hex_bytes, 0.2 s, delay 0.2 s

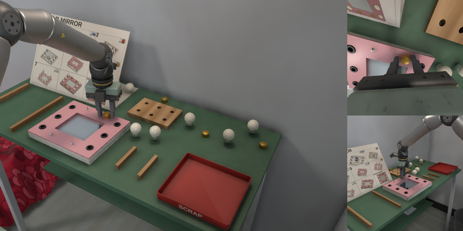R -214 656 918, 0 100 0, 99 0 -13, 35. Base. Camera 702, 2 58 81, 100 -3 0

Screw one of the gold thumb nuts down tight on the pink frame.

7FE806801800801283AF1800800800
